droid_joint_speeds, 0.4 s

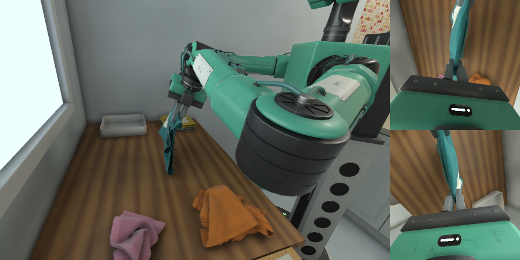R joints 88 5 -83 91 75 -82 -24, 567 153 1001, 24 24 -94, 90 32 31, 7. L joints 77 62 -70 127 74 -89 -9, 522 270 1003, 33 -5 -94, -90 -32 -30, 9. Torso joints 611. Base. Camera 334 818 1227, 20 -89 -41, -96 -25 8

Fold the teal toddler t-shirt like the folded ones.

[0.03, 0.07, 0.01, 0.15, -0.05, -0.12, 0.44, 0.96, 0.03, -0.09, 0.02, -0.10, 0.09, 0.05, -0.36, 0.96, 0.000, 0.000, 0.000, 0.000]
